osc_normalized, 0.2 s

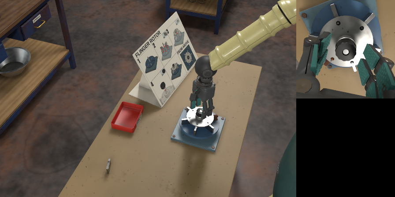R 553 -123 955, 0 0 -100, 82 -57 0, 60. Base. Camera 362 902 2030, 28 -66 -70, -93 -37 -2

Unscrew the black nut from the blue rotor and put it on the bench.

[0.001, -0.002, -0.045, 0.008, 0.006, -0.139, -0.08, 0.000, 0.000, 0.000]
